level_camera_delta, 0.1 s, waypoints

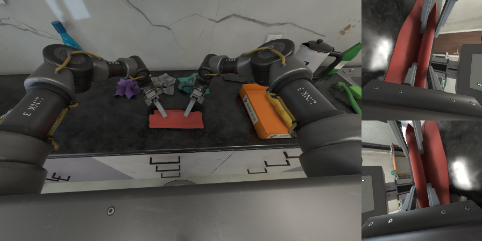R 26 482 360, -46 47 -75, -2 84 54, 26. L -79 482 356, 53 47 -70, 3 -84 -54, 26. Base. Head -3 56. Camera 517, 0 83 56, 100 0 0

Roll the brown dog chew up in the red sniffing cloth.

R500499494500500501497 L501500495500500500497 B500500499 E499500
